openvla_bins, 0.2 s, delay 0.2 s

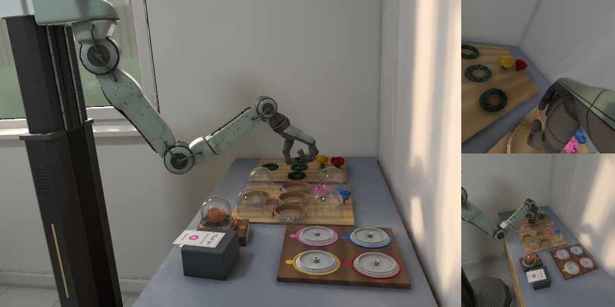R 256 42 1478, 8 96 27, 99 -12 12, 13, tips 22 34 129, 23 79 130, 8 52 90, -13 48 80. Base. Camera 550, -8 -96 -27

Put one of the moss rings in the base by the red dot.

121 126 158 128 116 125 29 128 128 128 128 128 128 128 128 128 128 128 128 128 128 128
